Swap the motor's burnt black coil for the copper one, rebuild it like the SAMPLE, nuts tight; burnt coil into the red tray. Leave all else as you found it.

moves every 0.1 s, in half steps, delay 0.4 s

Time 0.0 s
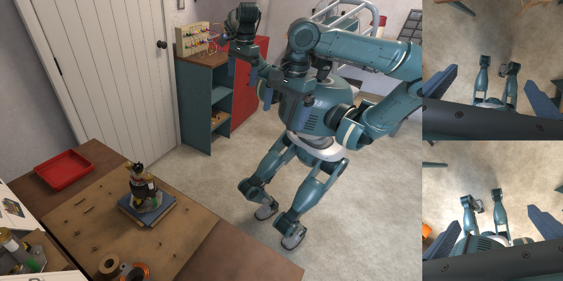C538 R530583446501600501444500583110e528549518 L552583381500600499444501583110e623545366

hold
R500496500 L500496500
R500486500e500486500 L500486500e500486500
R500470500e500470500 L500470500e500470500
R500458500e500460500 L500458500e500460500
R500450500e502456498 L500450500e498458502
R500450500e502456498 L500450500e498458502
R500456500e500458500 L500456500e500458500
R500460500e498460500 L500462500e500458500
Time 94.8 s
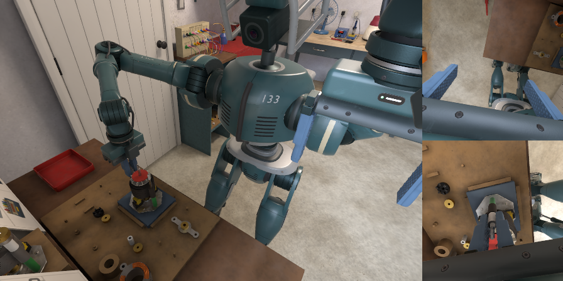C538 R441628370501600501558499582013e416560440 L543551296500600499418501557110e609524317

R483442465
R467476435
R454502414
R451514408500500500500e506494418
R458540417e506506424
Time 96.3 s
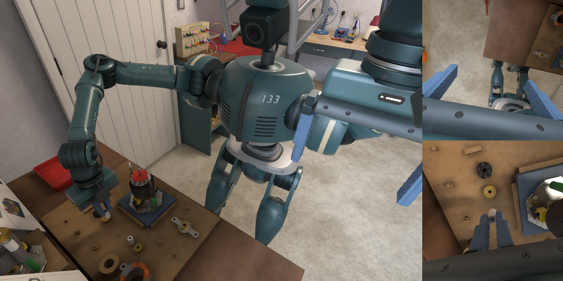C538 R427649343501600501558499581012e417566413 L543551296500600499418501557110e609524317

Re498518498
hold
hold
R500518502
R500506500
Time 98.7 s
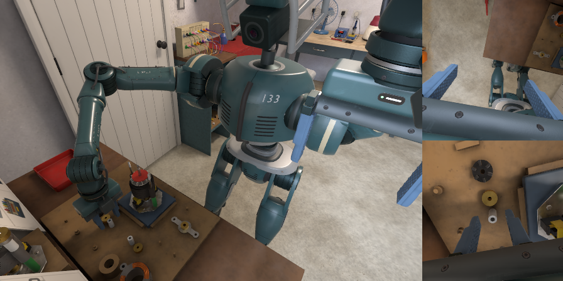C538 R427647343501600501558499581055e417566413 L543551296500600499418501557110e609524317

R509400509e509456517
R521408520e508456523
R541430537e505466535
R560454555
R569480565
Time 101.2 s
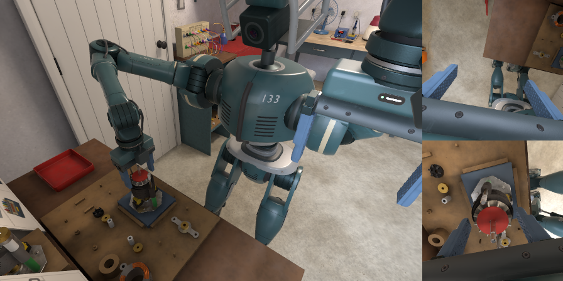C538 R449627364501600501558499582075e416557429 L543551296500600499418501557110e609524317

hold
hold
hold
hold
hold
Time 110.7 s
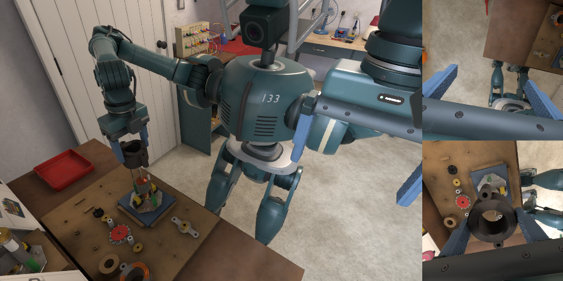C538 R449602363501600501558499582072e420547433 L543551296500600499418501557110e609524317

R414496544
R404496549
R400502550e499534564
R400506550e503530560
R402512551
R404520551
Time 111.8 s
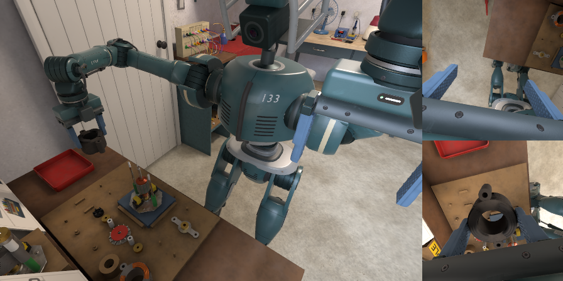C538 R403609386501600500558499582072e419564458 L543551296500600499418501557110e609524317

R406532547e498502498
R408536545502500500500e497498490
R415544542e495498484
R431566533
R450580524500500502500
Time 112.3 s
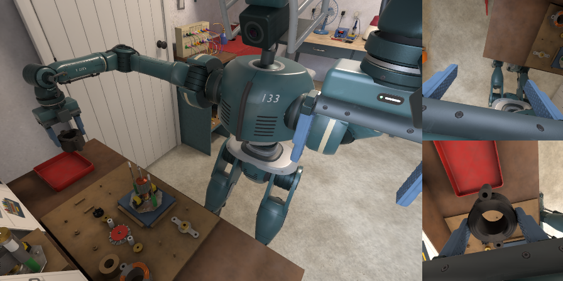C538 R380618398501600500558499582072e419569462 L543551296500600499418501557110e609524317

R473576512
R490558501
R498528496
hold
hold
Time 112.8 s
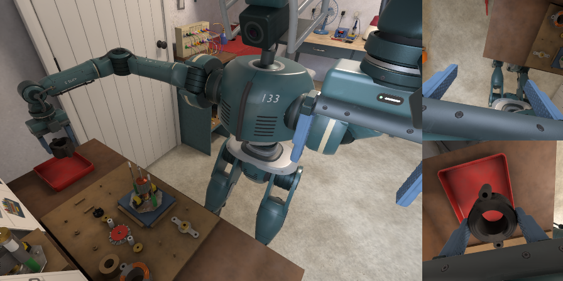C538 R363637407501600501558498581072e417571457 L543551296500600499418501557110e609524317

hold
hold
hold
R502494498
hold
hold
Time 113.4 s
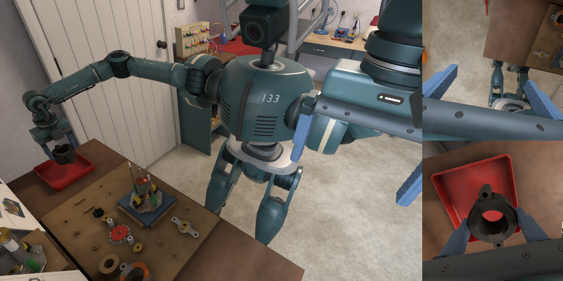C538 R363641406501600501558499581072e417572457 L543551296500600499418501557110e609524317

hold
R502516496
R503536492
R505542492
R502534494
R502524496
R502514500
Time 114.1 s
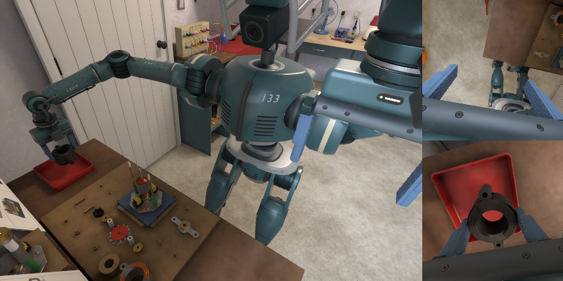C538 R363646405501600501558499581072e417573455 L543551296500600499418501557110e609524317

R500504500
hold
hold
hold
R500496500
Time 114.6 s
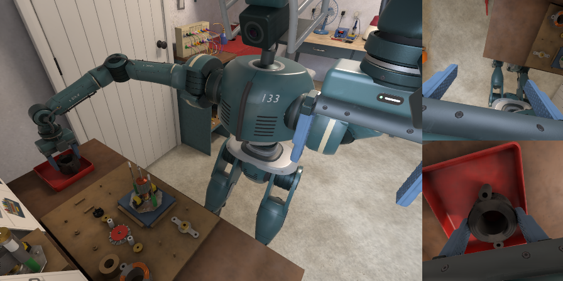C538 R364652404501600501558499581072e416575454 L543551296500600499418501557110e609524317

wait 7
R500500500500500500514
hold
hold
hold
R502494500
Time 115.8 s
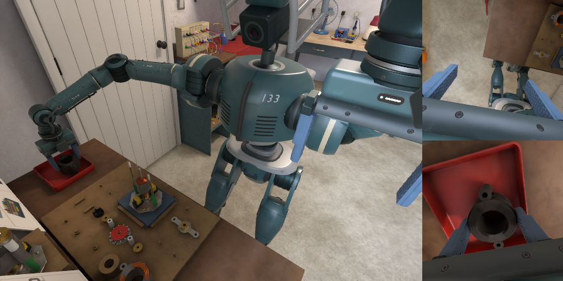C538 R364652404501600500558499581081e416575453 L543551296500600499418501557110e609524317

R502468500
R502438500
R504414496
R511408487
R531430462
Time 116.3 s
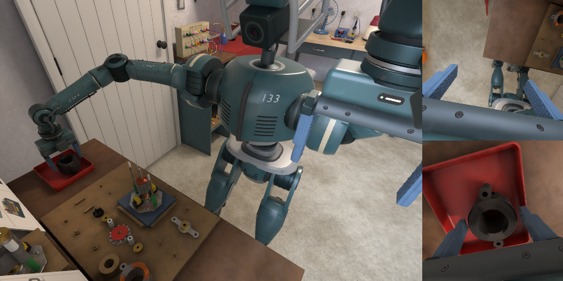C538 R364648404501600501558499581086e416574454 L543551296500600499418501557110e609524317

R551460440
R564482425
R568494419500500500500e494480469
R571500417
R571500417
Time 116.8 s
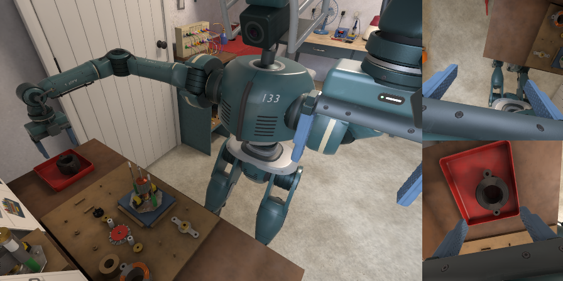C538 R372630395500600501558499581086e417570455 L543551296500600499418501557110e609524317

R571500417
R571500417
R571500417
R571500417e499484434
R571500417e503482430
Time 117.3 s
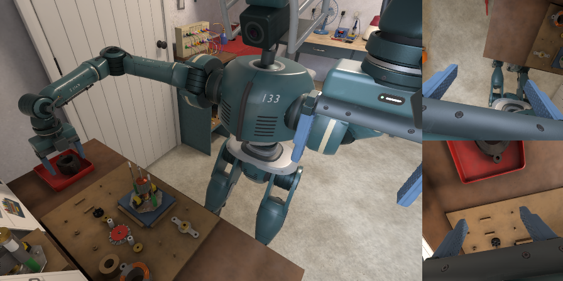C538 R389630375500600501558499581086e415566445 L543551296500600499418501557110e609524317

R569498417e508482426
R568500419
R570500419
R572500419
R572500419
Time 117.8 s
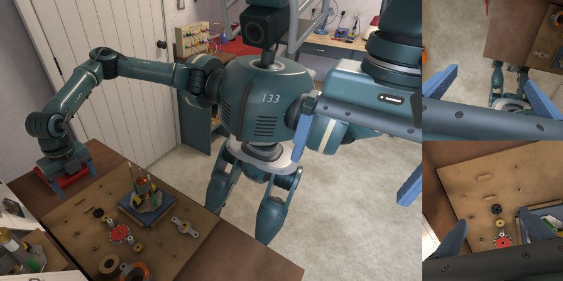C538 R409630353501600501558499581086e415562426 L543551296500600499418501557110e609524317

R572500419
R574500421
R576500424498500502500e540496423
R576500424e546496423
R576500424498500500500e552500424
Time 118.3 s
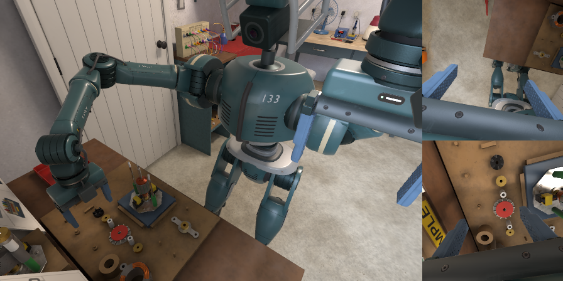C538 R430630329501600501558499581086e421561404 L543551296500600499418501557110e609524317

R576504426e556510426
R569512431
R559524440
R537538463
R517544485
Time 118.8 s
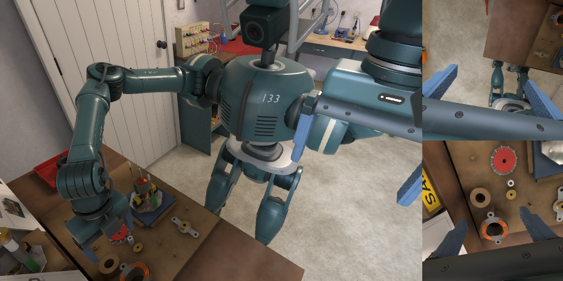C538 R451631309500600501558499581086e435561383 L543551296500600499418501557110e609524317

R502528496
hold
R500500500
hold
hold
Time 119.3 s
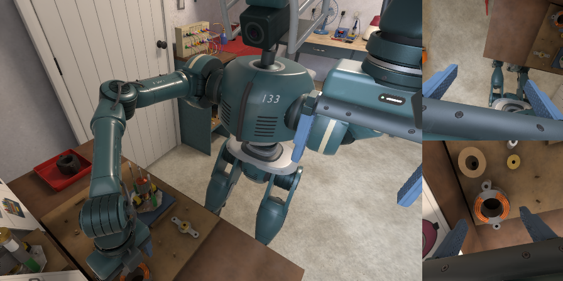C538 R458639302500600500558500581086e443568374 L543551296500600499418501557110e609524317

hold
R500502502
R498502502
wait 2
R500504500
R500524500
R500548500
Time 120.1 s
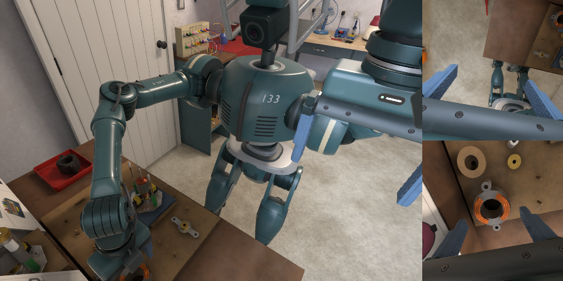C538 R458639302500600500558500581086e442568374 L543551296500600499418501557110e609524317

R498554500
R498546500
R500526500
hold
hold
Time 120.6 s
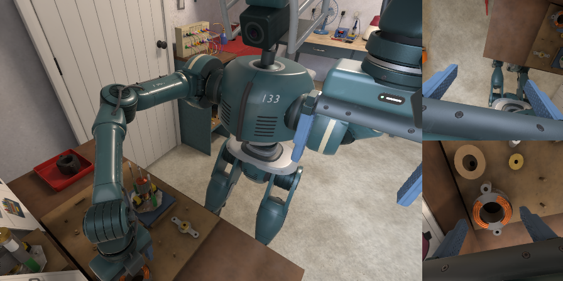C538 R458646302500600500558500581086e443572373 L543551296500600499418501557110e609524317

R498500500500500500474
hold
R500500500
hold
hold
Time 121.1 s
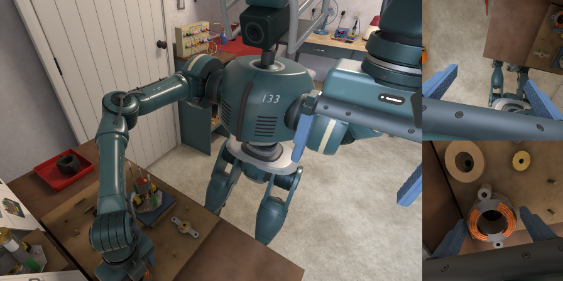C538 R458650302500600500558500581082e443574373 L543551296500600499418501557110e609524317

hold
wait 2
R500470500
R500440502
R497410508
R498396520
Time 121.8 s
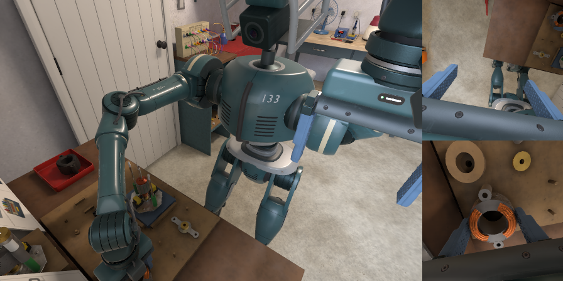C538 R458650302500600500558500581072e443574373 L543551296500600499418501557110e609524317

R495394534
R495402544e475436544
R492408552e474440548
R492410556e474446552
R491414562e473454558
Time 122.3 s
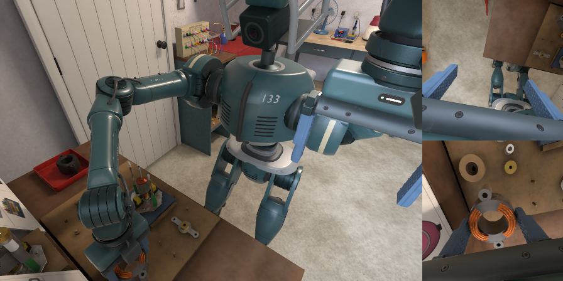C538 R457627308500600500558500581072e439562379 L543551296500600499418501557110e609524317

R491422569e473460564
R486440579e468468574
R483458589e466476582
R481478597e463490589
R480490601e465500592
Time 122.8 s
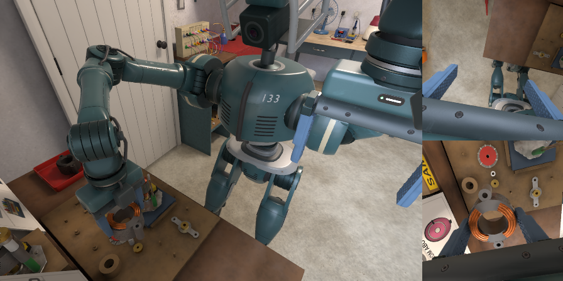C538 R454606324500600500558500581072e431549394 L543551296500600499418501557110e609524317

R480496601e469506594
R481496595e475510592
R484498577e484512575
R490498555e490510555
R496496530e496506530
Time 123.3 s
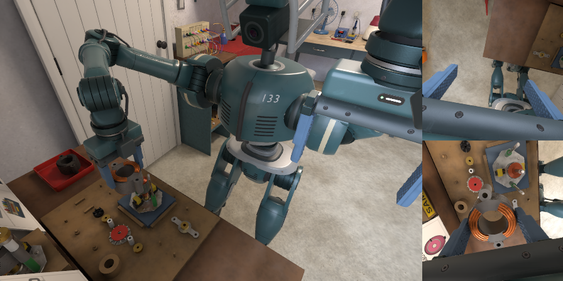C538 R449602348500600500558500581072e422546418 L543551296500600499418501557110e609524317

R499496510e499502510
hold
hold
hold
R509502513504500498500
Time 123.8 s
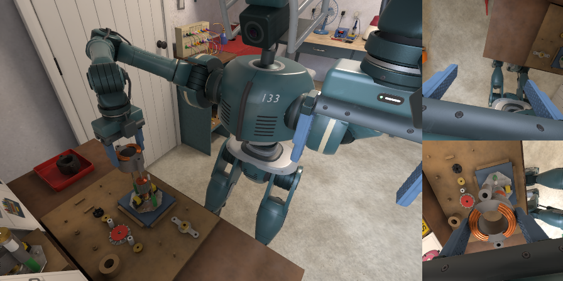C538 R447603360500600501558499581072e419549430 L543551296500600499418501557110e609524317

R516512523506500494500
R513522517
R504526506502500498500
R500526500
R500524500
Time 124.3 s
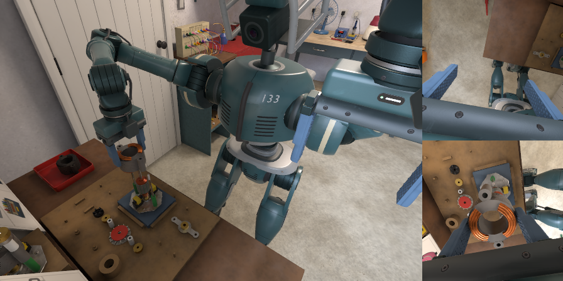C538 R449605363503600504558496581072e419550431 L543551296500600499418501557110e609524317

R500522500
R498520498
R498520498e498504496
R498518498e500500498
R498508498
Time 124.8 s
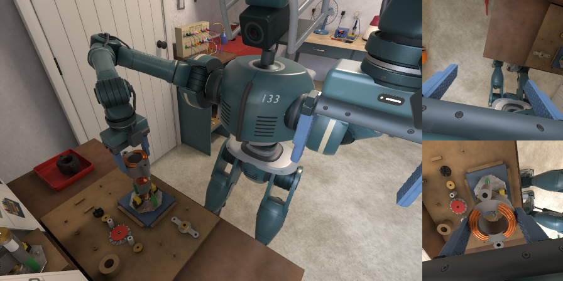C538 R449612363503600504558495581072e417553431 L543551296500600499418501557110e609524317

hold
hold
R500506500494500504500
R500520502491500507500
R500534502
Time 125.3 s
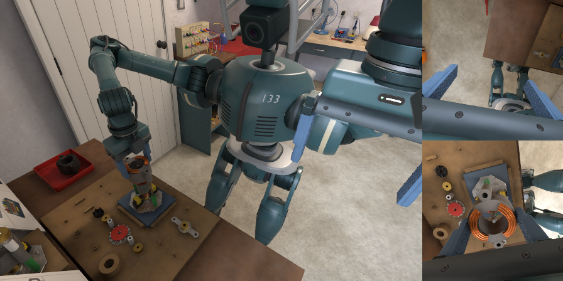C538 R449617363503600505558494581072e417554430 L543551296500600499418501557110e609524317

R502544502
R502552500
R500552500
R500538500
R502524502e498504496
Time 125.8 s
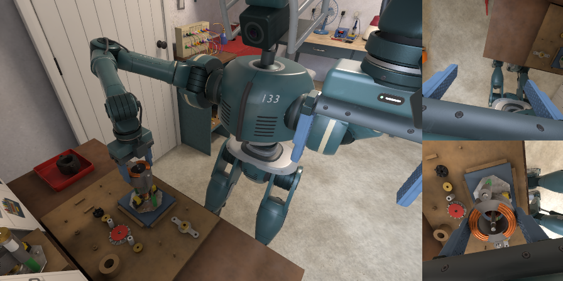C538 R449626364500600501558499581072e416557430 L543551296500600499418501557110e609524317

R502508502e500498498
Re500498502
R500498500
R500498500500500500500
R500496500
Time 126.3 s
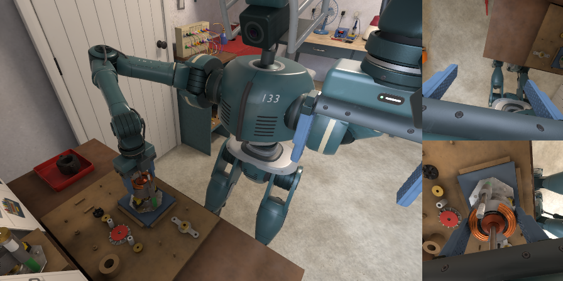C538 R449634364500600501558499581072e415560428 L543551296500600499418501557110e609524317

hold
hold
hold
R500500500500500500514
hold
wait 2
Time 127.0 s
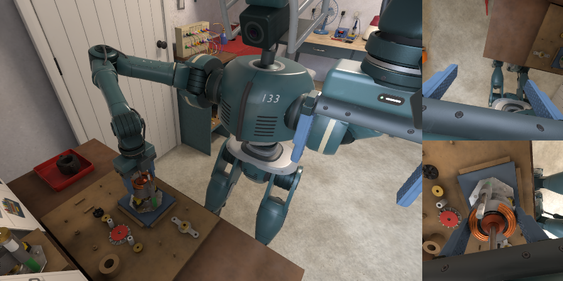C538 R449634364500600501558499581072e415560429 L543551296500600499418501557110e609524317

R500498500
R500476500
R500446500
R500418500
R500402500500500500489
R497410492e512462505
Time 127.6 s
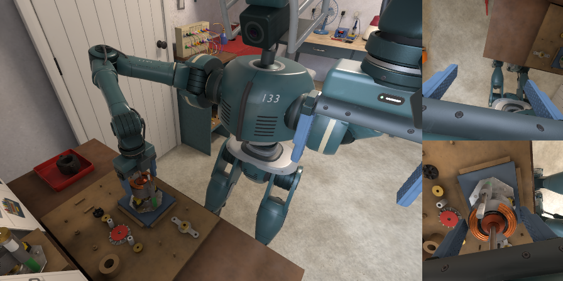C538 R449633364500600501558499581086e416560429 L543551296500600499418501557110e609524317

R489430481
R476460452
R464486423
R457510406
R455524406
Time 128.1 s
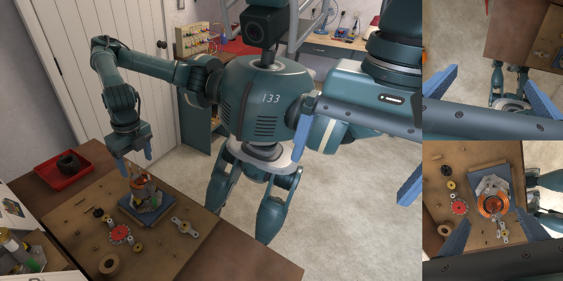C538 R448610362500600500558500581075e418552431 L543551296500600499418501557110e609524317

R462550423e509518433
R472578442e506528446
R483600467e501536462
R493610487e496544476
R498610498
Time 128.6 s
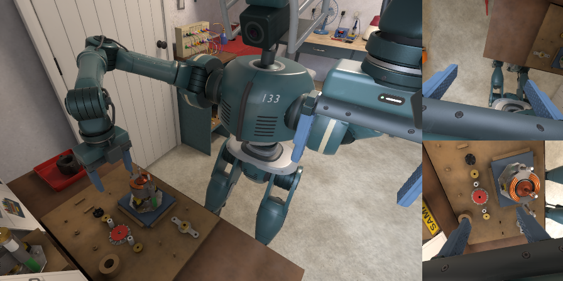C538 R439611341501600501558499581075e420553413 L543551296500600499418501557110e609524317

R500608500
R500592500
R500570502
R500538502
hold
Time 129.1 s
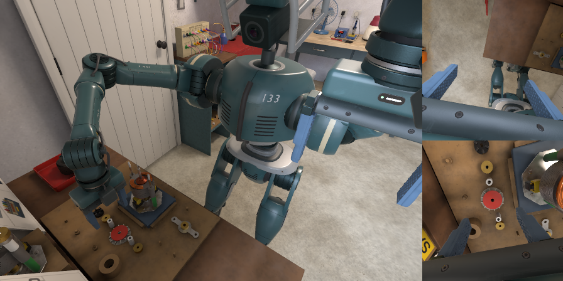C538 R436641335500600501558499581075e420565405 L543551296500600499418501557110e609524317

R500500500
R500500500
hold
R500512500
R500528500
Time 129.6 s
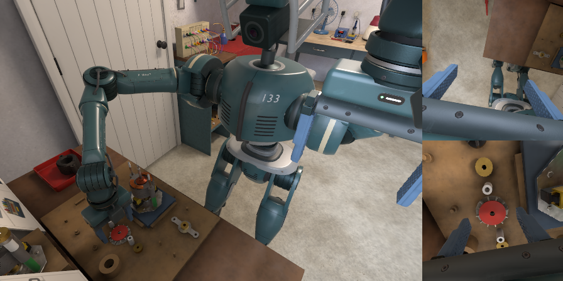C538 R436651335500600500558500581075e420569404 L543551296500600499418501557110e609524317

R500534500
R500530500
R500520500
hold
hold
R500500500500500500473
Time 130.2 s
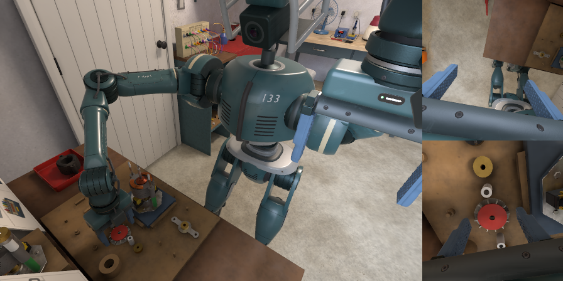C538 R436657335500600500558499581075e420573403 L543551296500600499418501557110e609524317

hold
hold
hold
hold
hold
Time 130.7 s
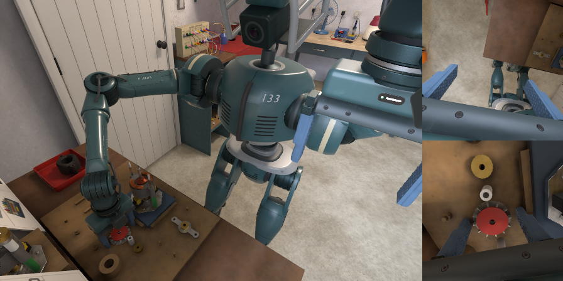C538 R436658335500600500558500581067e420573403 L543551296500600499418501557110e609524317

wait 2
R500468500
R500434500
R500408498e501450512
R500398500
R500392500
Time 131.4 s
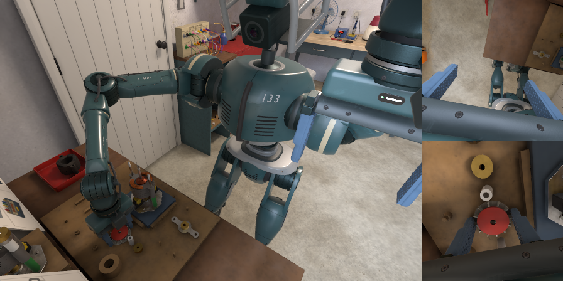C538 R436654335500600500558500581059e420572403 L543551296500600499418501557110e609524317

R500392502
R505392510
R512400525
R526422550
R536448575e493472566
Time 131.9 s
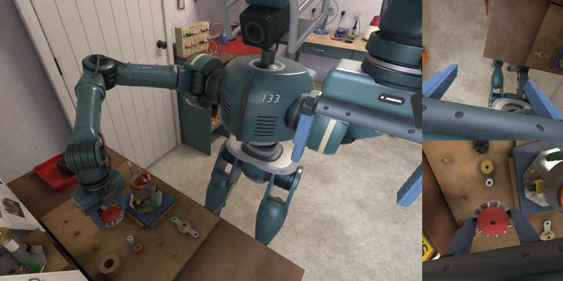C538 R436629335500600500558500581059e420559408 L543551296500600499418501557110e609524317

R543474590e490482575
R545490594e490496573
R538500579e491506562
R528502556e495506544
R516502529e498502522
